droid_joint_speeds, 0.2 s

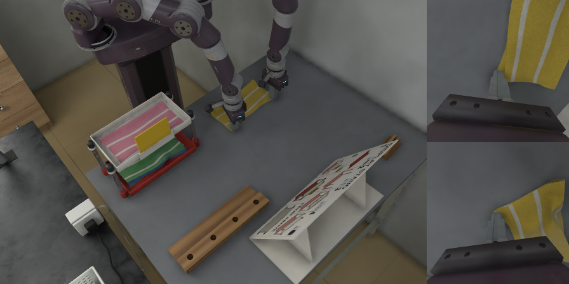R joints -46 78 18 65 1 18 -36, 360 124 14, 0 1 -100, -99 16 0, 0. L joints 31 63 37 86 -3 -5 70, 319 341 13, 0 -1 -100, -99 -14 0, 0. Torso joints 856. Base. Camera 1125 -355 1122, -54 27 -80, 53 84 -8

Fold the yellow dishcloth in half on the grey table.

[0.01, 0.00, 0.00, -0.01, 0.00, 0.01, -0.01, 1.00, 0.01, 0.00, 0.00, -0.01, 0.01, 0.01, -0.02, 1.00, 0.000, 0.000, 0.000, 0.00]
